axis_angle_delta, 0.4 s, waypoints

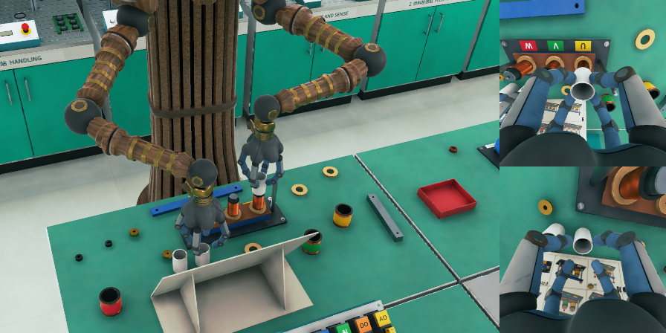R 748 -167 103, 0 0 -100, 50 87 0, 60, tips 0 -40 179, 39 0 179, 0 40 179, -40 0 179. L 600 64 187, 0 0 -100, -77 64 0, 41, tips 0 30 177, 31 0 178, 0 -30 178, -30 0 178. Base. Camera 1941 -467 1478, -71 26 -65, 30 95 6

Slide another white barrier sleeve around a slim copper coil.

right position: 0.0 0.0 0.0; rotation: -0.24 0.36 -0.90 0.5; gripper: 6.0; thumb: 0.0 0.0 0.0; index: 0.0 0.0 0.0; middle: 0.0 0.0 0.0; ring: 0.0 0.0 0.0
left position: 0.0 0.0 -1.7; rotation: 0.13 0.05 0.99 1.2; gripper: 2.6; thumb: 0.0 -0.8 -0.4; index: -1.3 0.0 -0.5; middle: 0.0 1.2 -0.5; ring: 1.2 0.0 -0.6
base: 0.1 0.1 0.0
